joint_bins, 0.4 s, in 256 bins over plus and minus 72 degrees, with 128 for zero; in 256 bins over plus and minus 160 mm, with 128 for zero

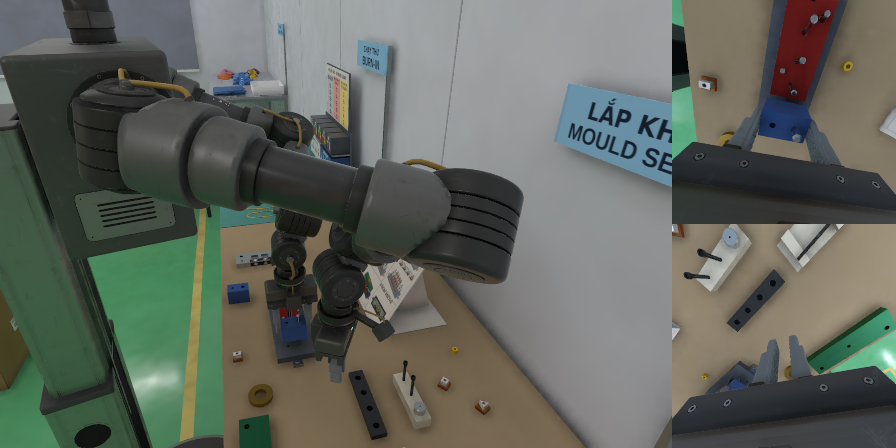R joints 81 43 -124 130 -61 -30 33, 320 -289 143, 0 0 -100, -67 -74 0, 16. L joints 69 -16 -119 89 -67 -19 95, 313 -68 80, 0 0 -100, 98 -20 0, 58. Torso joints 913. Base. Camera 80 -771 728, 39 80 -46, 90 -44 0

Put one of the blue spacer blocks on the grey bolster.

128 128 128 128 128 128 128 37 119 130 131 119 127 122 117 103 129 128 128 128
